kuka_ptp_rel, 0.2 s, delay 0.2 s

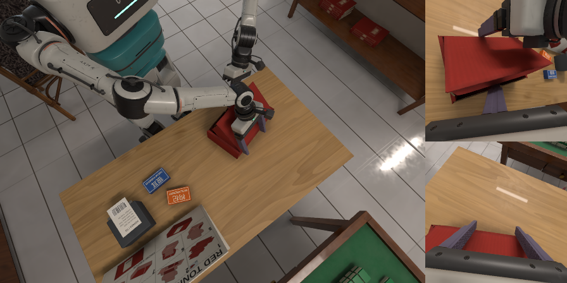R joints 85 -3 -111 51 -102 59 65, 646 6 847, 40 -1 -92, -5 -100 -1, 110. L joints 95 41 -118 103 -83 35 51, 482 77 870, 16 -48 -87, -12 -88 46, 0. Torso joints 387. Base. Camera 669 -307 1600, -20 27 -94, 82 58 -1

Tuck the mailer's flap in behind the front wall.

R: PTP_REL {A1 2.37, A2 1.50, A3 2.19, A4 3.62, A5 3.77, A6 4.92, A7 0.01}
R: GRIP(110.4)
L: PTP_REL {A1 -0.12, A2 -0.06, A3 0.06, A4 -0.24, A5 0.22, A6 0.03, A7 -0.28}
